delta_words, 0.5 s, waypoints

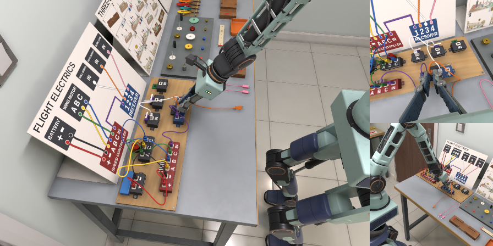R -12 692 558, -53 84 8, 13 -1 99, 11. Base. Camera 764, -1 82 57, 100 1 0

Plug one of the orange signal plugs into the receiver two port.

R close 11 B500500500
